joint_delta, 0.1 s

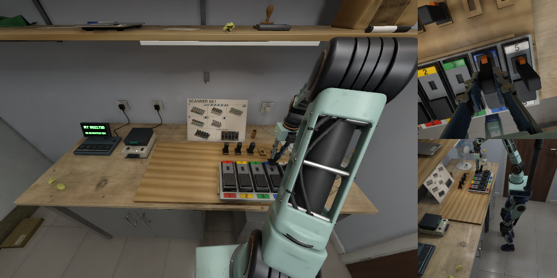R joints 26 28 -5 100 3 52 -27, 462 -242 167, 1 0 -100, -8 -100 0, 23. Torso joints 420. Base. Camera 3 130 703, 74 -4 -67, -5 -100 0

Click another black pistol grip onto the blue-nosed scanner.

R508471497546498490488490 B500500500
